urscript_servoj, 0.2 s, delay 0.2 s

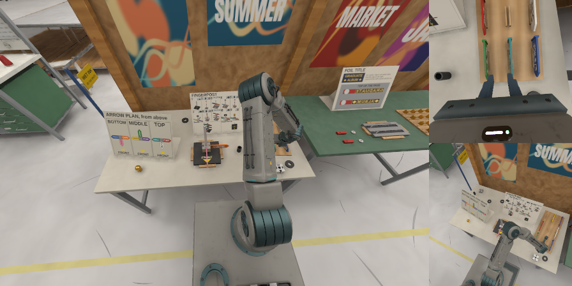R joints -3 57 -49 115 100 46 70, 521 -263 117, 40 -2 -92, -5 -100 0, 30. Torso joints 589. Base. Camera -2 146 833, 60 -3 -80, -6 -100 0
servoj([-0.0541, 0.9871, -0.8500, 2.0061, 1.7490, 0.8106, 1.2235])
rq_move(186)
set_torso([0.589])
set_base([0.000, 0.000, 0.0000])

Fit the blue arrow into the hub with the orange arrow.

servoj([0.1673, 1.1409, -0.8480, 1.7017, 1.6561, 0.8975, 1.3237])
set_torso([0.590])
set_base([0.000, 0.000, -0.0003])
